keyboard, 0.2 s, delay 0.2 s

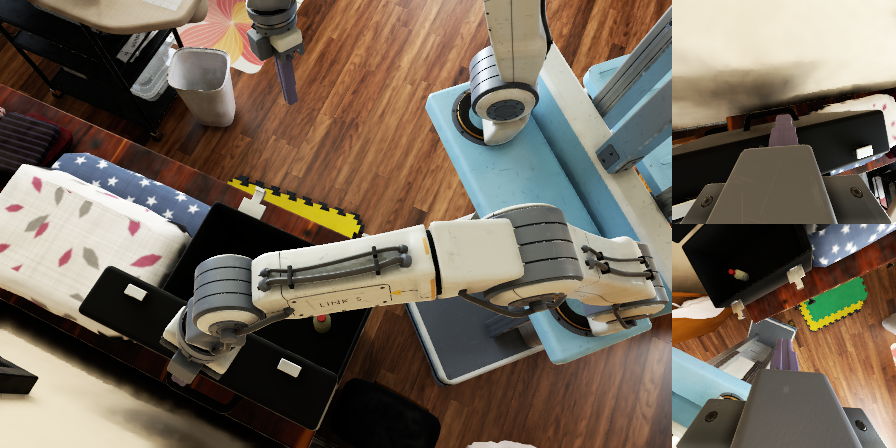R -74 701 486, 8 97 -21, -56 22 80, 0. L -202 691 41, -41 88 -25, -83 -24 51, 0. Camera 1104, 0 94 35, 100 0 0

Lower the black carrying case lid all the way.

R> a22 f38 s5 k4 q5 l1 L> d19 f1 w43 q1 l2
